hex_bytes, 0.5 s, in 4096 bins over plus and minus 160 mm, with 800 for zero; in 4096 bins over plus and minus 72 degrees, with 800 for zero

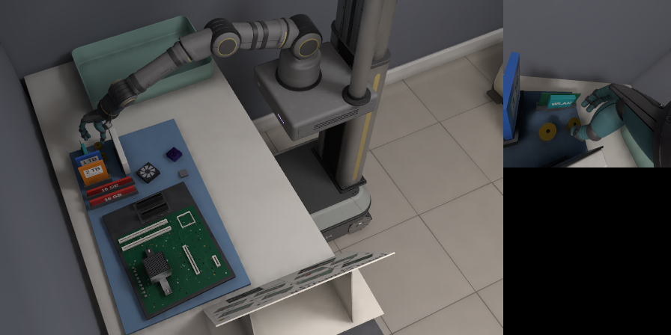R -497 1337 1072, -9 97 -23, -93 0 36, 38, tips 13 14 105, 20 65 106, 5 65 105. Base. Camera 1398, -2 81 58, 100 2 0

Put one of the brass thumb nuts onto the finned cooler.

7AF7D3966800800800894800800800800800800800800800800800800
